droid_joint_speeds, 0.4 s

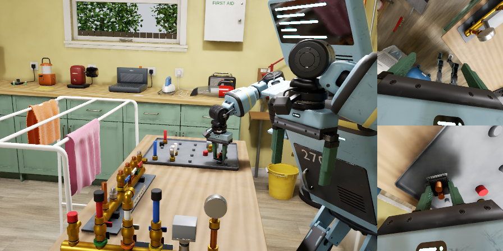R joints 100 135 -99 132 -99 73 -27, 116 -563 42, -12 -6 -99, 44 -90 0, 38. L joints 133 39 -72 96 -75 116 -118, 487 209 323, 0 0 -100, 0 -100 0, 110. Torso joints 385. Base. Camera 984 629 556, -49 -84 -25, -87 50 4

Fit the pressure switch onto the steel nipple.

[0.03, 0.05, 0.10, 0.02, 0.07, 0.10, -0.04, 0.77, 0.00, 0.00, 0.00, 0.00, 0.00, 0.00, 0.00, 0.00, -0.001, 0.000, 0.000, 0.000]
